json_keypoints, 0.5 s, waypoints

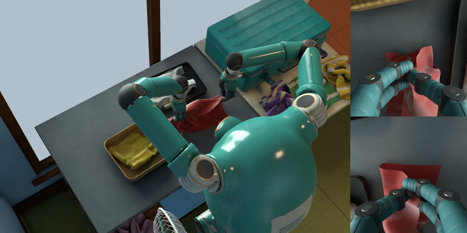R 389 -166 886, 1 6 -100, -100 7 0, 0, tips 0 -2 145, 12 0 145, -12 5 148. L 409 68 885, 1 0 -100, 99 -16 1, 0, tips 0 5 144, 12 -2 148, -12 -3 146. Base. Camera -393 620 2466, 43 -29 -85, -53 -85 2
{"right": {"points": [387.7, -173.3, 1006.1, 398.6, -166.4, 886.3, 378.6, -165.0, 886.3], "thumb": [0.0, -2.1, 144.9], "index": [11.5, -0.1, 144.8], "middle": [-11.5, 4.6, 147.8]}, "left": {"points": [407.6, 68.0, 1005.0, 419.2, 66.2, 885.1, 399.5, 69.3, 884.9], "thumb": [0.0, 4.9, 144.3], "index": [11.5, -2.4, 148.0], "middle": [-11.5, -3.2, 145.9]}, "base": [0.0, 0.0, 0.000]}

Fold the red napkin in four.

{"right": {"points": [363.1, -165.8, 979.9, 373.4, -160.9, 860.1, 353.5, -158.9, 860.1], "thumb": [0.0, 22.1, 128.7], "index": [11.5, -16.2, 136.1], "middle": [-11.5, -18.7, 134.8]}, "left": {"points": [388.4, 67.4, 980.3, 399.8, 65.6, 860.5, 380.1, 68.8, 860.2], "thumb": [0.0, -19.0, 129.8], "index": [11.5, 20.5, 134.7], "middle": [-11.5, 16.6, 135.8]}, "base": [-0.1, -0.1, 0.000]}
